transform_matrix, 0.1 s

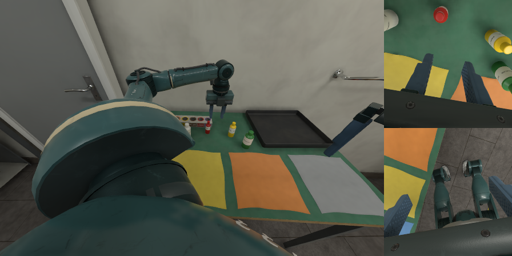R 352 15 349, 0 0 -100, 0 -100 0, 110. L 423 452 160, -1 0 -100, 87 -49 -1, 42. Base. Head 60 41. Camera 71 73 521, 37 65 -66, 87 -50 0
right matrix: 1.000 -0.001 0.001 0.352 -0.001 -1.000 0.000 0.015 0.001 0.000 -1.000 0.349; gripper: 0.110
left matrix: 0.494 0.870 -0.008 0.423 0.870 -0.494 -0.003 0.452 -0.006 -0.005 -1.000 0.160; gripper: 0.042
base: 0.000 0.000 0.000
head: 1.052 0.720

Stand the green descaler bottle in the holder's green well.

right matrix: 1.000 -0.001 0.000 0.352 -0.001 -1.000 0.001 0.015 0.000 -0.001 -1.000 0.349
left matrix: 0.494 0.870 -0.008 0.454 0.870 -0.494 -0.003 0.418 -0.006 -0.005 -1.000 0.157; gripper: 0.045
head: 1.050 0.720
